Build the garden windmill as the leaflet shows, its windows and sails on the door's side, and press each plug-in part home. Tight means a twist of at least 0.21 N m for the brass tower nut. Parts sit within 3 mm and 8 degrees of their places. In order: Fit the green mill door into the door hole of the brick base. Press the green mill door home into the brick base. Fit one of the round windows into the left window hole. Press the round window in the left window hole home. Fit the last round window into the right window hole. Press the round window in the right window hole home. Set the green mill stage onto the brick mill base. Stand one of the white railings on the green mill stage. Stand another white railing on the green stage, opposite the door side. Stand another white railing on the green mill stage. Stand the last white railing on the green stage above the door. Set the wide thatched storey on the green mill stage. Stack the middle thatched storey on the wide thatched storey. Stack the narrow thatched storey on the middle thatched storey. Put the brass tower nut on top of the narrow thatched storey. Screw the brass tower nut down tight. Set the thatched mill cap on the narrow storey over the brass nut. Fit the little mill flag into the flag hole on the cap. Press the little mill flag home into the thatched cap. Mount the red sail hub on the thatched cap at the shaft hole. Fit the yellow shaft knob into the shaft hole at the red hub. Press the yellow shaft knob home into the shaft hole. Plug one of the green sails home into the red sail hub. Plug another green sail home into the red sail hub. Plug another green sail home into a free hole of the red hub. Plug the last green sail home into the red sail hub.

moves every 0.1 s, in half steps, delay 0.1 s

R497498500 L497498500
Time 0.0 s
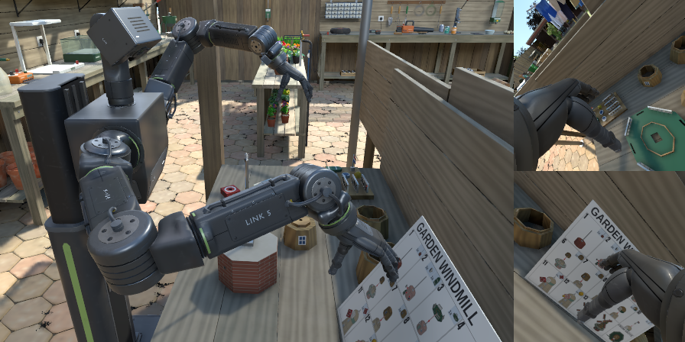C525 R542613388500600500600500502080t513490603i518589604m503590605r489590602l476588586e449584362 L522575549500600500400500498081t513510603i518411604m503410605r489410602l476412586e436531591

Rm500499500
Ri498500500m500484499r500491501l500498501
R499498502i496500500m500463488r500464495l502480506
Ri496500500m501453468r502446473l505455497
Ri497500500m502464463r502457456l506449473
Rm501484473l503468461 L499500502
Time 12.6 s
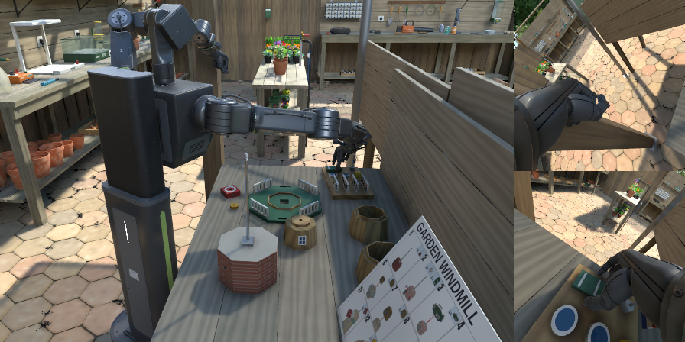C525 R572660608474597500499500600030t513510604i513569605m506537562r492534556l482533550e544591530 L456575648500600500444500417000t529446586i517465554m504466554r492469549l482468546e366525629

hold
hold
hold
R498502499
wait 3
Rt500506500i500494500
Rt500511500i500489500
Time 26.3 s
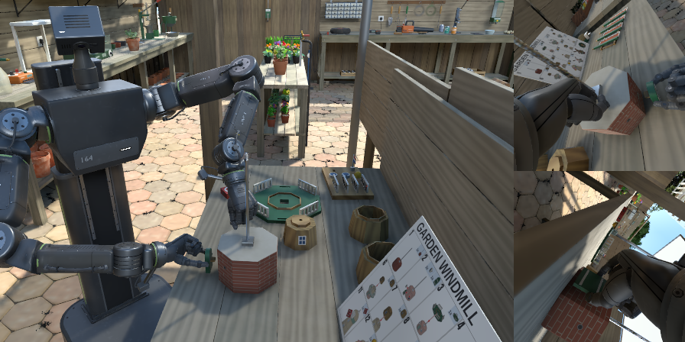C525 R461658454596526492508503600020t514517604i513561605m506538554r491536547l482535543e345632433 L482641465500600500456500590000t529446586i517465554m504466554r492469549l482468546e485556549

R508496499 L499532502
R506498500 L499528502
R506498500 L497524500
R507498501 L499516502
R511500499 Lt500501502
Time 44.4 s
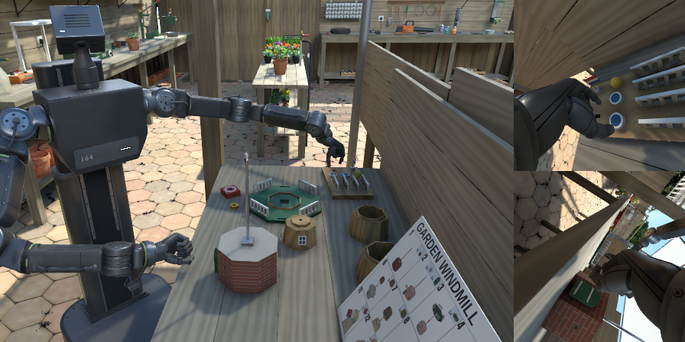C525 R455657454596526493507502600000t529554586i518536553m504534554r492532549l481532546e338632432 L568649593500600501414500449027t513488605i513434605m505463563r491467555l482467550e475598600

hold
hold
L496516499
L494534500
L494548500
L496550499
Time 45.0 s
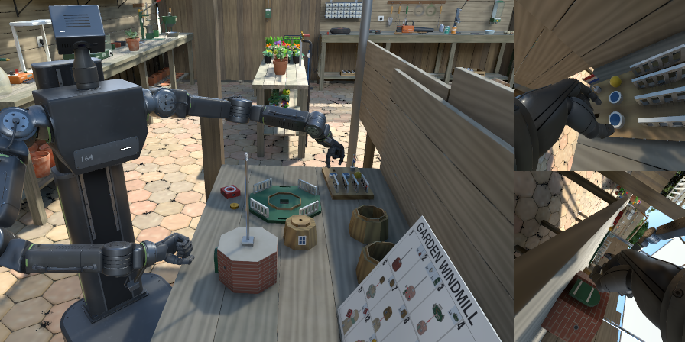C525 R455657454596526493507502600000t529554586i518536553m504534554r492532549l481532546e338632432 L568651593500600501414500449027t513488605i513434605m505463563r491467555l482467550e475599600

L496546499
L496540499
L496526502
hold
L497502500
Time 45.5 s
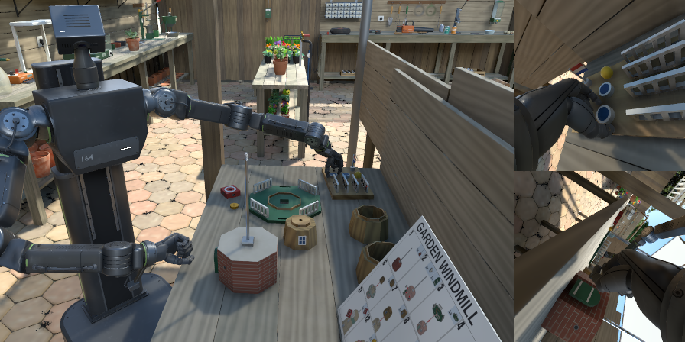C525 R455657454596526493507502600000t529554586i518536553m504534554r492532549l481532546e338632432 L568661593500600501414500449027t513488605i513434605m505463563r491467555l482467550e474604597

hold
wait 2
Lt500497500i500503500
Lt500492500i500508500
Lt500498500i500503500
Lt500492499i500508499m500500498r500499499l501500499
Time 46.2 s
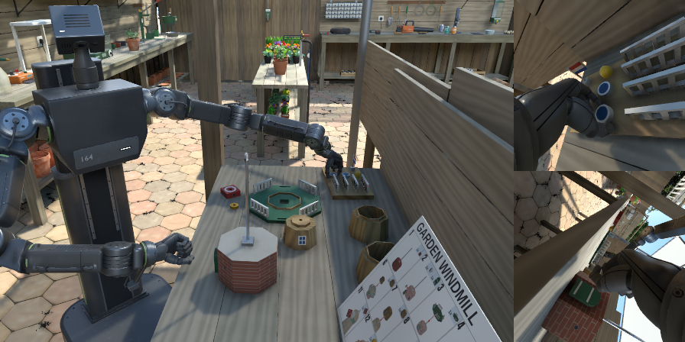C525 R455657454596526493507502600000t529554586i518536553m504534554r492532549l481532546e338632432 L568661593500600501414500449021t513484605i513438605m505463563r491467555l482467550e474604597

Lt501486497i501513497m500500497r500500497l501500498
Lt501484497i502514497
Lt501485497i502513497m500500497l501500498
Lr500500498l501500498
Li501513497m500500497r500500498
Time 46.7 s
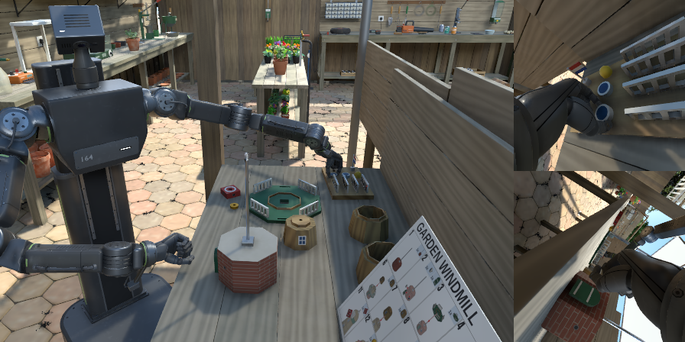C525 R455657454596526493507502600000t529554586i518536553m504534554r492532549l481532546e338632432 L568662593500600501414500449015t513480604i514441605m505463559r491467553l482467547e474604597

Lr500500498l500500498
hold
Lm500500498r500500498l500500498
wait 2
R503470500503504503500e504474477 L497470500m500500498r500499498l500499499
R507438498506508508500e510446455 L497444500500502500500
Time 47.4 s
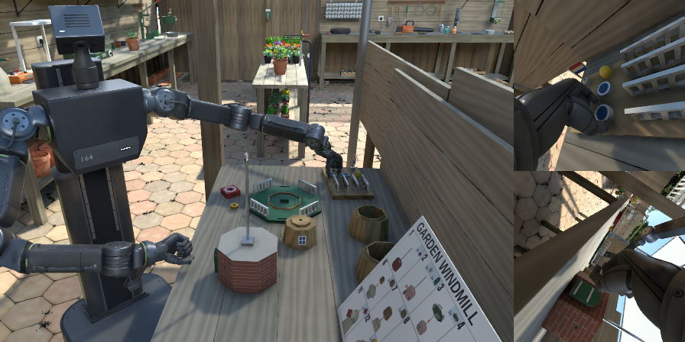C525 R455657454596526493507502600000t529554586i518536553m504534554r492532549l481532546e338632432 L568662593500600501414500449015t513480604i513442605m505463555r492467549l482467544e474604597

R511400496509512514500 L497430497504506501500
R514378496513514519500 L495436493507512504500m500499499r500499499l500499499
R518364495516516522500e540346424 L492450488513522506500
R522364493517520526500e548324433 L492464482518532510500
R524376491519522527500e552318453 L490472478525544514500
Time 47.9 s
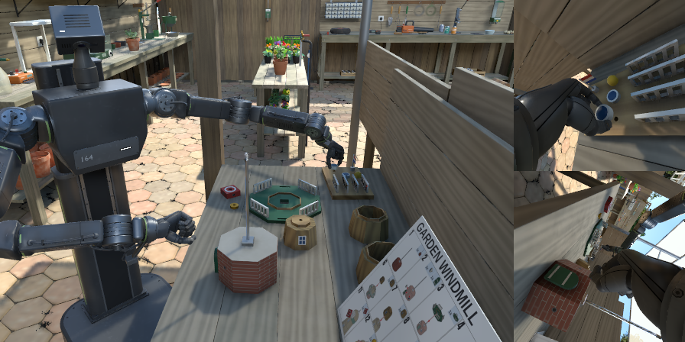C525 R458639453592536487516497599000t529554586i518536553m504534554r492532549l481532546e343613420 L568651592498600505411501454016t513480604i513441605m505462553r492466547l482465543e475598600

R524392491522524530500e551336475 L488474474531552516500
R526412491523526531500e549362493 L488474471534556516500r500499500
R529428491525528535500 L485474468535558518500
R533446486527532539500 L484476467535558518500
R537456485531536543500 L482476466535558518500
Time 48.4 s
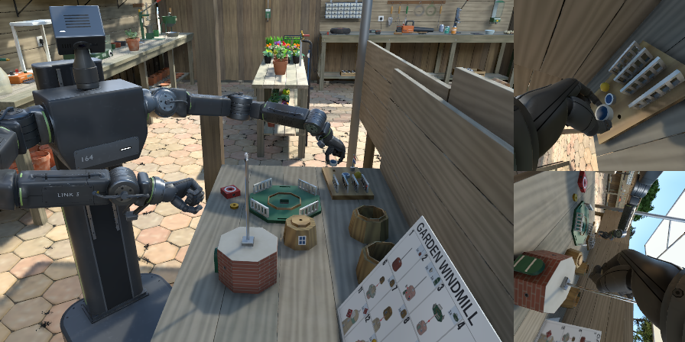C525 R463618451579557479534488593000t529554586i518536553m504534554r492532549l481532546e353581414 L566645587493596528401497488016t513480604i513441605m505462553r492465547l482465543e475595600

R540470485533538545500 L479480463534558516500
R540482485533538545500 L475482459534560516500
R539494483533536545500e564470530 L470484458533560513500
R539502483530536545500e569480534 L467484458533560513500
R536514483530534542500e566494534 L464488456533560513500
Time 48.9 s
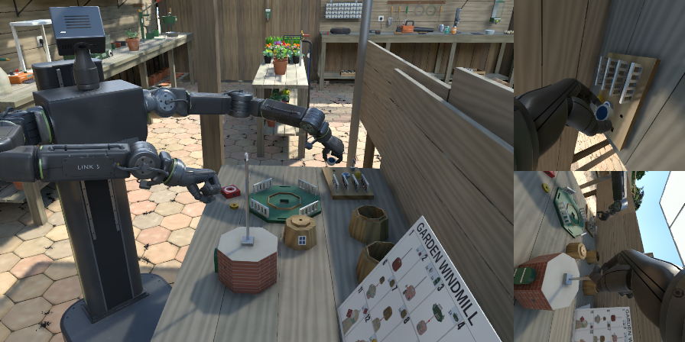C525 R471613448550584478561483577000t529554586i518536553m504534554r492532549l481532546e364572418 L562641580500585553406483528016t513480604i513441605m505462553r492465547l482465543e476592601

R534528485527532539500e565508535 L461488453532560512500
R530544487525530535500e558518534 L458492450533560511500
R527558487522528533500 L457492449532560509500
R526580486520526531500 L453492448532560509500
R526598486520526531500 L451494447532560509500
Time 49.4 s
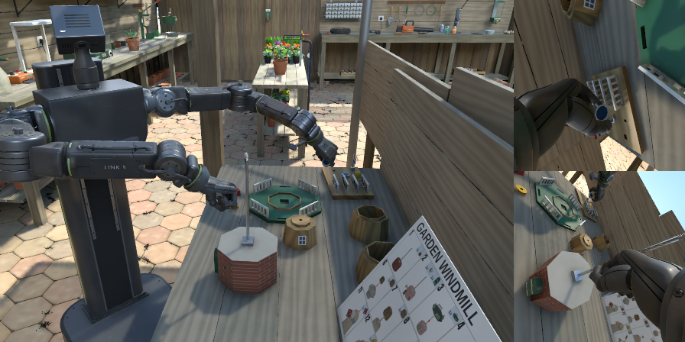C525 R478621445520597488581490558000t529554586i518536553m504534554r492532549l481532546e377573425 L556639570521570568427465559016t513480604i513441605m505462553r492465547l482465543e475586603

R523602489519522527500 L450496445533562508500
R518590492514518520500 L448498444533562505500
R510560495508512512500 L444498443531562504500
L441498440530562502500
L439500439531562501500
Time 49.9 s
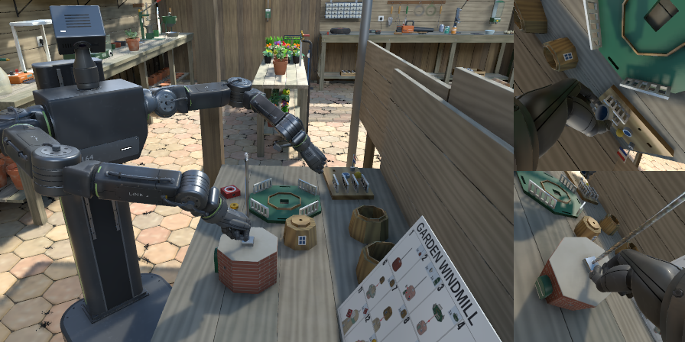C525 R482639443500600500589500545000t529554586i518536553m504534554r492532549l481532546e388585434 L547638559549555567460446574016t513480604i513441605m505462553r492465547l482465543e474581604

L438502437530562499500
L436504436531562498500
L435506435530562497500
L433506431529564494500
L432506429529564494500
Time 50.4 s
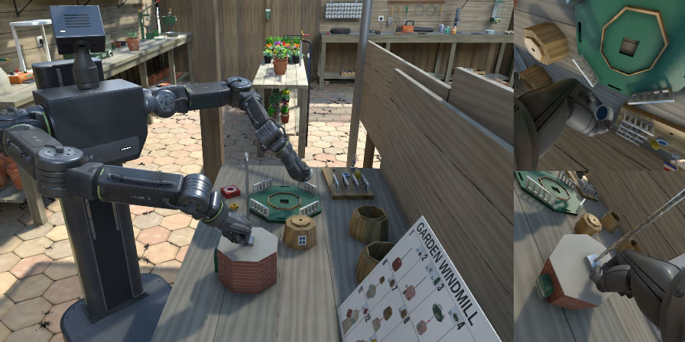C525 R482641442500600500590500544000t529554586i518536553m504534554r492532549l481532546e389585434 L535638545577541549493429570016t513480604i513441605m505462553r492465547l482465543e474582604

L429508427529564491500
L424510426528562490500
L421514423526562488500
L421514420526564486500
L418516415524564484500
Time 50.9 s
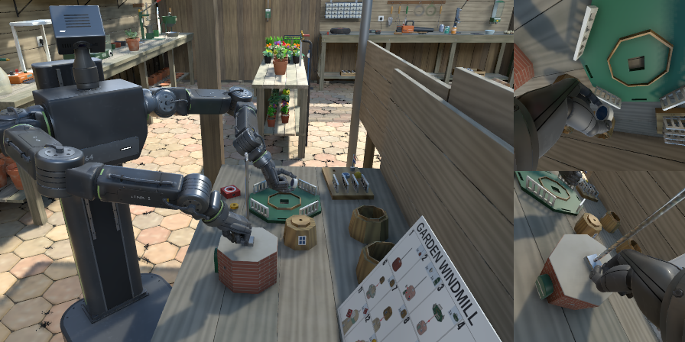C525 R482641442500600500590500544000t529554586i518536553m504534554r492532549l481532546e389585434 L521640528594528516516416551016t513480604i513441605m505462553r492465547l482465543e475592602

L415518412524564481500
L410522408523562480500
L407524405521562479500
L406526404518558476500
L404526403517556475500
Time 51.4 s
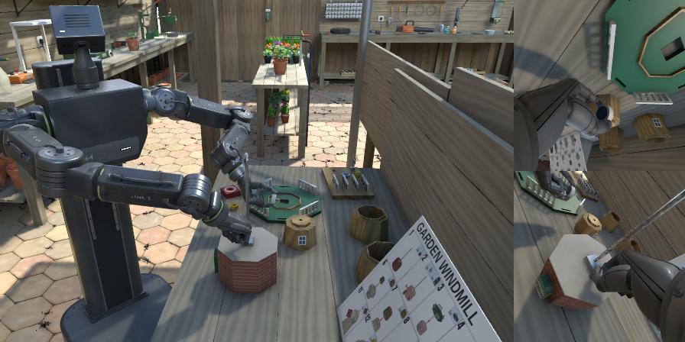C525 R482641442500600500590500544000t529554586i518536553m504534554r492532549l481532546e389585434 L503644508596516476523406526016t513480604i513441605m505462553r492465547l482465543e474609595

L407528403515554473500
L407528403515552473500
L407530403515552473500
L407528405514550475500
L418526415511544478500
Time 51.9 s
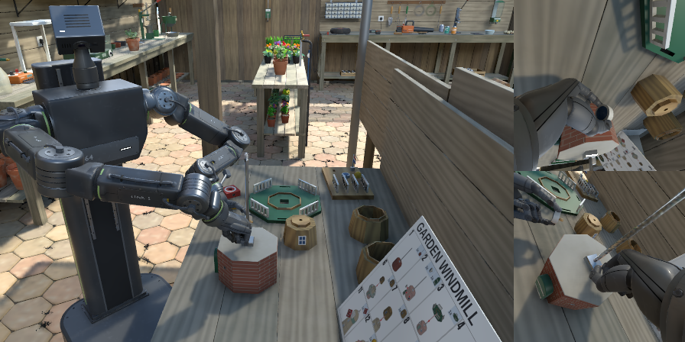C525 R482641442500600500590500544000t529554586i518536553m504534554r492532549l481532546e389585434 L484650487582505442511401507016t513480604i513441605m505462553r492465547l482465543e470625581

L433520431509538481500
L456512456
L476506479
L490500494501504498500
hold
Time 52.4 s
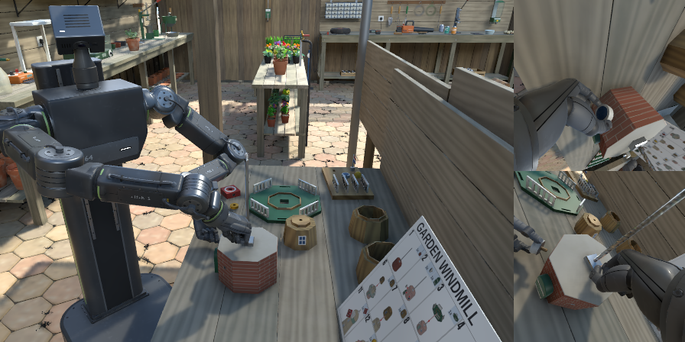C525 R482641442500600500590500544000t529554586i518536553m504534554r492532549l481532546e389585435 L471654473566500425499400500016t513480604i513441605m505462553r492465547l482465543e468632571

hold
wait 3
L500500500
hold
hold
hold
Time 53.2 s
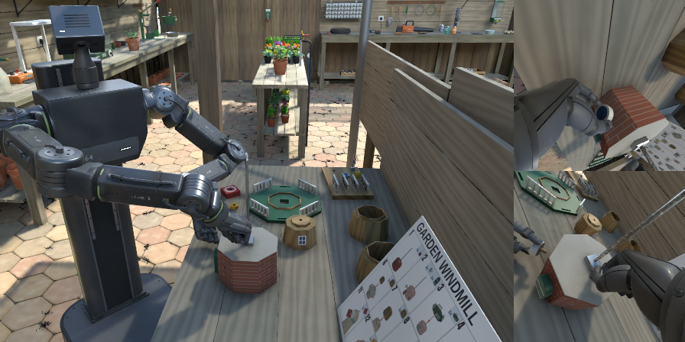C525 R482641442500600500590500544000t529554586i518536553m504534554r492532549l481532546e389585434 L471654473566500425499400500016t513480604i513441605m505462553r492465547l482465543e468632571

R497512500 L503500497
R497524500 L505500491
R497532500 L506500490
R497530500e506514508
R497526500 L502498494
R497522500 L501498496
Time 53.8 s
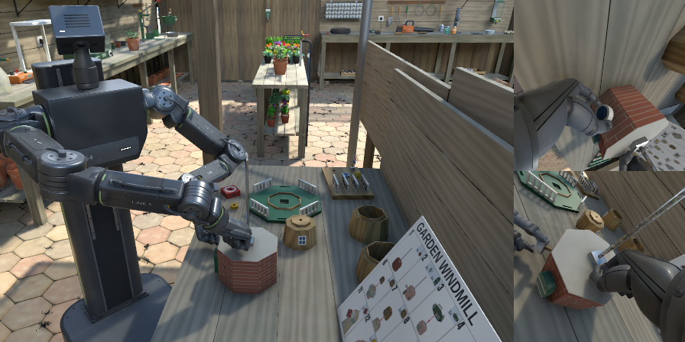C525 R482645442500600500590500544000t529554586i518536553m504534554r492532549l481532546e389588435 L472654471566500425499400500016t513480604i513441605m505462553r492465547l482465543e468632570

R497516500 L504498493
L507500492
hold
hold
L501500498
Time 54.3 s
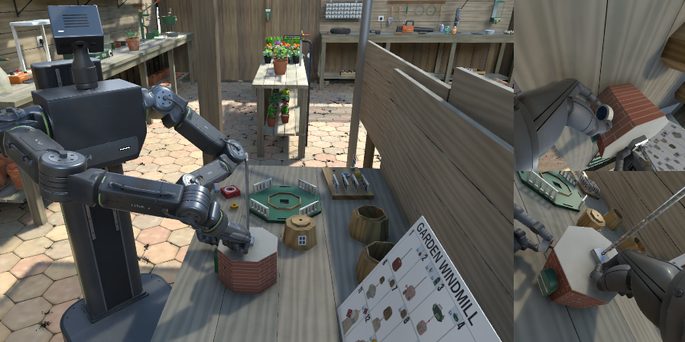C525 R482647442501600500590499544000t529556582i518536553m504534554r492532549l481532546e390589436 L473654470566500425499400500016t513480604i513441605m505462553r492465547l482465543e468632569

Rt499498504
hold
Rt499498505
hold
Rt499497505
Rt499497506 L503502500
Rt499496506
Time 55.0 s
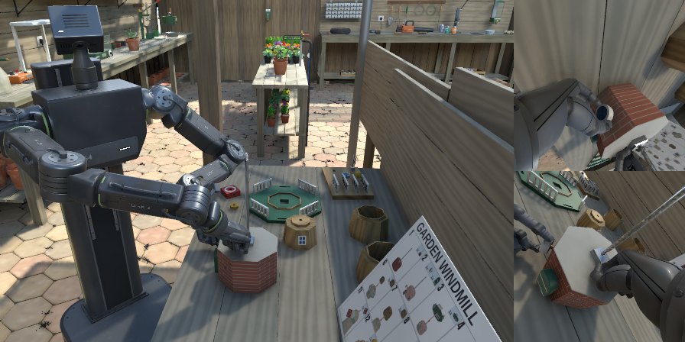C525 R482647442501600501590499544000t529556583i518536553m504534554r492532549l481532546e390589436 L473654470566500425499400500016t513480604i513441605m505462553r492465547l482465543e468632569

Rt499496507
hold
Rt498495507
Rt498495508
hold
R500518500t499494508 L503500497
R500524500 L507500492
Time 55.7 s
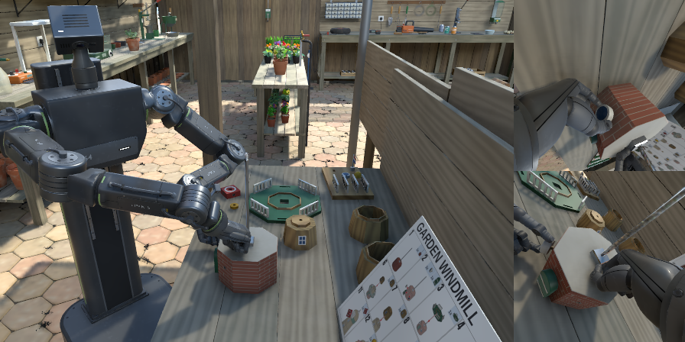C525 R482646442501600501590499544000t529556584i518536553m504534554r492532549l481532546e390589436 L473654470566500425499400500016t513480604i513442605m505462553r492465547l482465543e468632569

R500526500t499494508 L508500491
Rt499493509
L505502497
Rt499492510
Rt499491510
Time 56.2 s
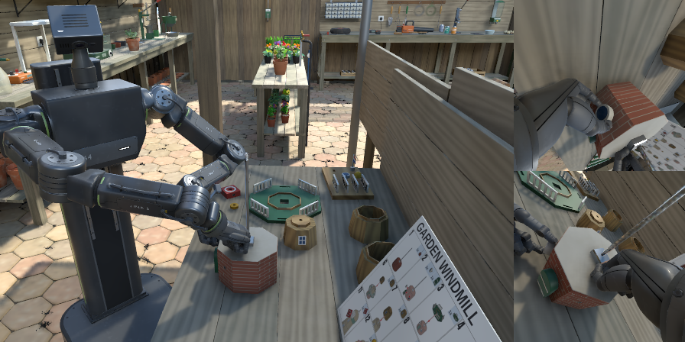C525 R482647442502600501590498544000t529557583i518536553m504534554r492532549l481532546e389589436 L474654469566500425499400500016t513480604i513442605m505462553r492465547l482465543e468632568

hold
Rt499490511 Lt501489498i501510498
Lt500496499i500503499
Lt500501500i500499500
Rt498489512 Lt500501500i500499500
Lt500502500i500498500
Rt498488512 Lt500502500i500498500
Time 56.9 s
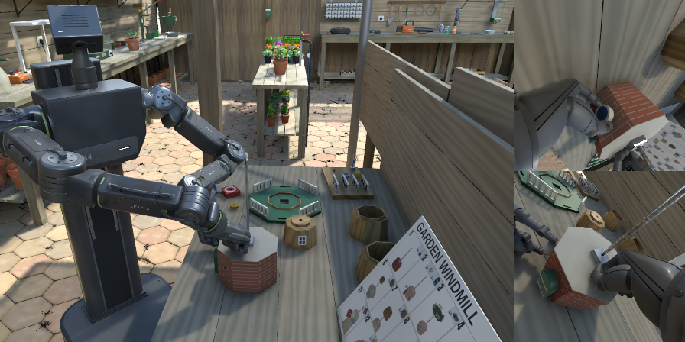C525 R482646442502600501590498544000t529557583i518536553m504534554r492532549l481532546e389589436 L474654469566500425499400500018t513482605i513440605m505462553r492465547l482465543e468632568

Lt500504500i500496500
Rt499488513 Lm500500501r500500501l500500501
Rt499487513 Lm500501505r500502503l501502502
Li500499500m500502506r500501505l500501503
L502500501i500499500m500501506r500501503
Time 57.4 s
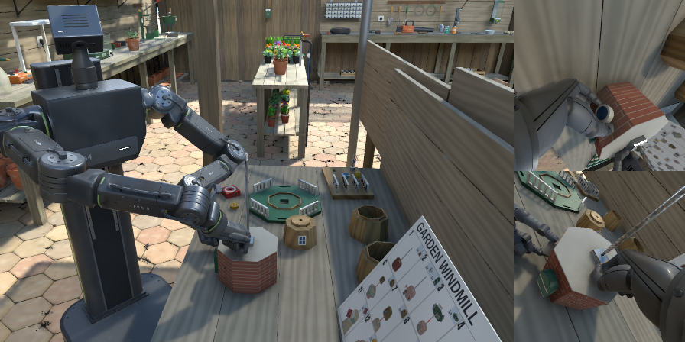C525 R482646442502600501590498544000t529556584i518536553m504534554r492532549l481532546e389589436 L474654469566500425499400500024t513486605i513436605m505463555r492465548l482466544e468632568

L493500508m500500505r500500502l500500505
Rt498486513 L486500517r500500502
L487500515
Lr500500502
L500502503r500500502
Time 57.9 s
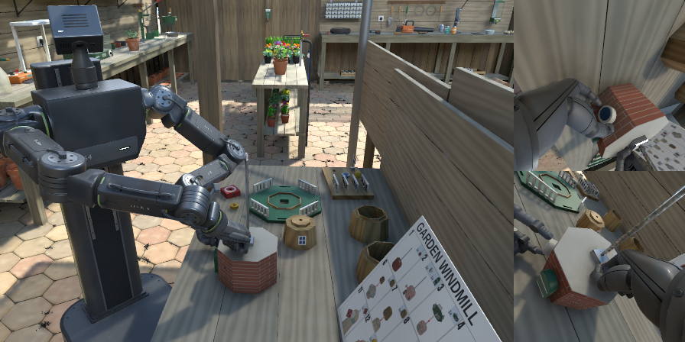C525 R482646442502600501590498544000t529556584i518536553m504534554r492532549l481532546e389589436 L472654471566500425499400500025t513487605i513435605m505463562r492466553l482467549e468632569

R500526500
Rt499485513
Lr500500501
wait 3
L504504498
hold
Rt499485512
hold
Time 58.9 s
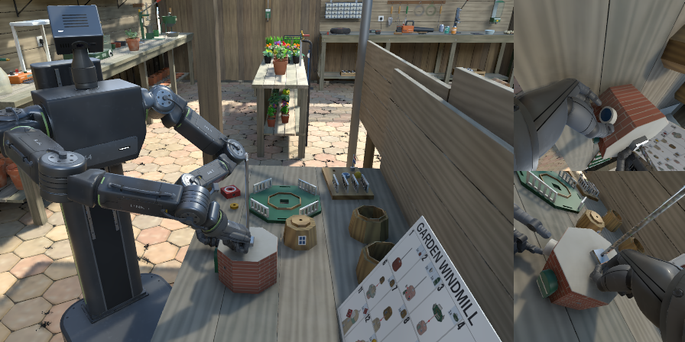C525 R482646442502600501590498544000t529556584i518536553m504534554r492532549l481532546e390589436 L472654471566500425499400500025t513487605i513435605m505463562r492466556l482467550e468632570

hold
Rt499485512 Lt500494500i500505500
L500500500t500489500i500511500
Rt499485513 Lt499488500i500511500
Lt500496499i500504499
Lt500499500i500501500
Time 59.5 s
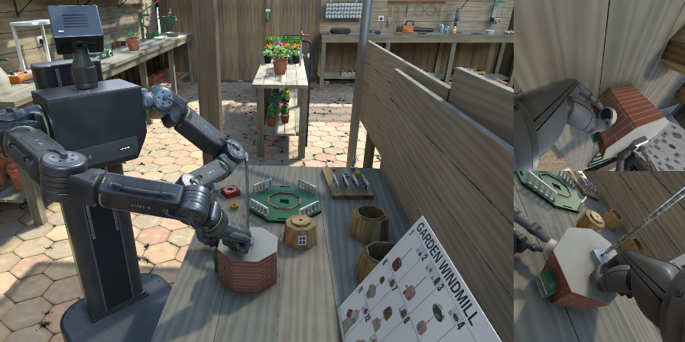C525 R482646442501600501590498544000t528555584i518536553m504534554r492532549l481532546e390589436 L472654471566500425499400500009t513476605i513445605m505463562r492466556l482467550e468632570

Lt500501500
Rt500486513 Lt501495499i501506499m500500499r500500499
Lt500499500i500501500m500500501r499500500
Lt500498500i500501500m500500501
Lt500494499i500505499m500500499r500500499l501500499
Lt500501500i500499500m499500500r501500500l500501500
Lt500495499i500505499m500500499r500500499
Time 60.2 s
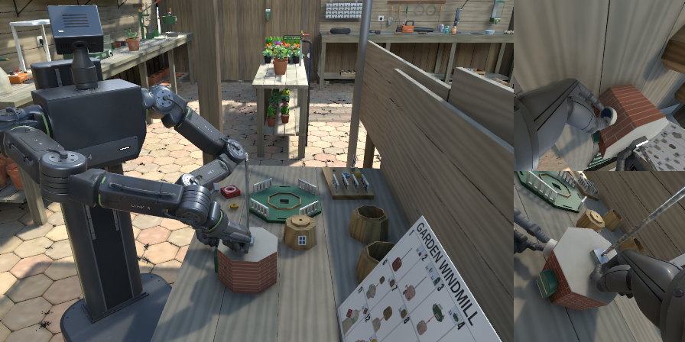C525 R482646442501600501590498544000t529555584i518536553m504534554r492532549l481532546e390589436 L472654471566500425499400500005t513473604i513448605m505463562r491466555l482467549e468632570

Rt500485514 L503502497t500502501i500498501m500500501r500500501l500500501
L505502494t500497499i500503499m501500500r499500500
L508502491t500492498i501508498m500500498r500500498l501499498
L509500489t499502501i499497501m499500500r500500501l501500500
L513500488m499500501r500500501l500500501
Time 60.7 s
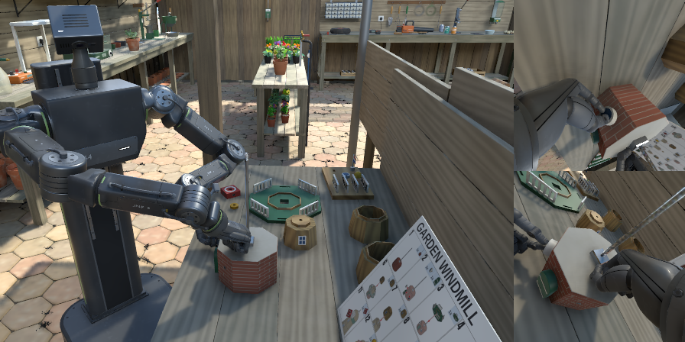C525 R482646442502600501590498544000t528555584i518536553m504534554r492532549l481532546e390589436 L472654471566500425499400500000t513468603i514454603m506463561r491466554l482467549e468632569

L515502486t500508502i499491502l500500501
L516502485t499509502i498490502
Rt501485513 Lt499510503i498490503
Rt502485513 Lt500511503i498489503
Lt500512503i498488503
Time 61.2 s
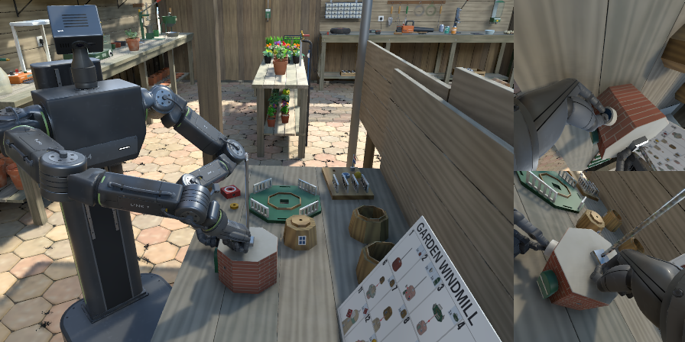C525 R482646443502600501590498543000t528555584i518536553m504534554r492532549l481532546e390589436 L472654471566500425499400500000t513468603i514453604m505463563r491466556l482467550e468632569

Lt500513503i498487503
L516500485t500514503i498486503
Rt503484513 L513500488t500517503i498483503
L498500506t500523502i498477502
L482500524t500520502i497481502
Rt503484512 L471502539499500502500t500513499i499487499
L471498552496496502500t500503499i501498499
L488494550492492503500i501500499
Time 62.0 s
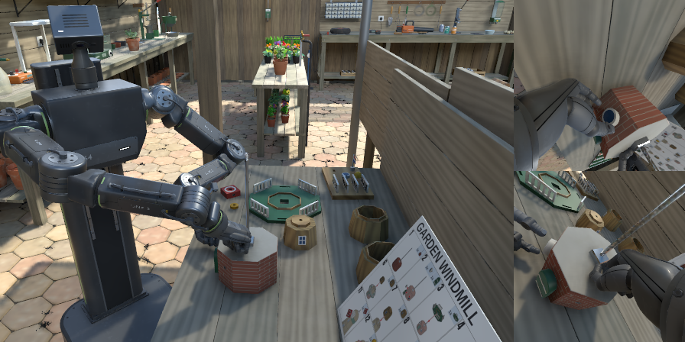C525 R482646442502600501590498543000t530555584i518536553m504534554r492532549l481532546e390589436 L470655473566500425499400500028t513488606i511432606m505463563r491466556l482467550e468632571

Rt500484513 L507492549487486502500t500499500i501502500
L535490557479476506500
L558484567471466506500i500501500
Rt500484513 L579480580461458508500
L589476586457452510500
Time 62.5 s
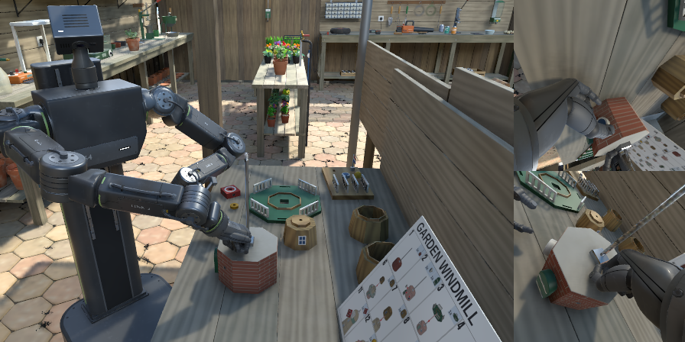C525 R482646442501600501590498543000t529555584i518536553m504534554r492532549l481532546e390589436 L473652485575494434502401511028t513488605i513433606m505463563r491466556l482467550e467629582

Rt500485513 L595474589454450510500
L595474589452450509500
Rt500485513 L595474586452450509500
L593476585451450510500
L590478582450452509500
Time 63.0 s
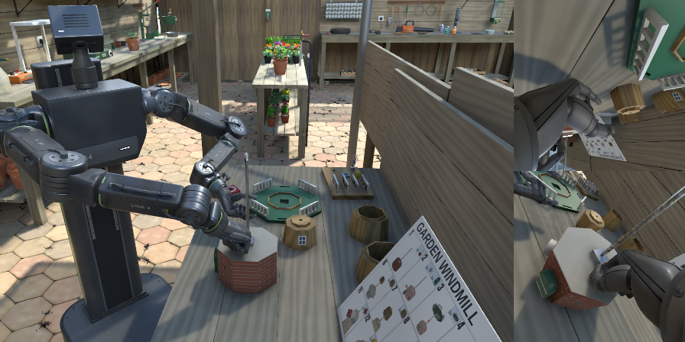C525 R482646442501600501590498543000t529555584i518536553m504534554r492532549l481532546e390589436 L493647505593484467499410543027t513488605i513433606m505463563r491466556l482467550e468617597

L587480579448452511500
Rt500485513 L583480575447454509500
L581482574447454509500
L578484571445456508500
L578486569444456507500
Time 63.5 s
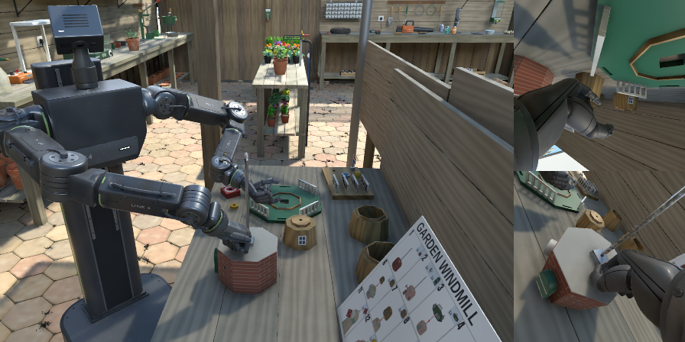C525 R482646442501600501590498543000t529555584i518536553m504534554r492532549l481532546e390589436 L511642523599486506485431571027t513488605i513433606m505463563r491466556l482467550e470605604

L575486566444458507500
L574486565444458507500
Rt499486514 L572486563442458505500
L571488562442458505500
L568490562442460505500
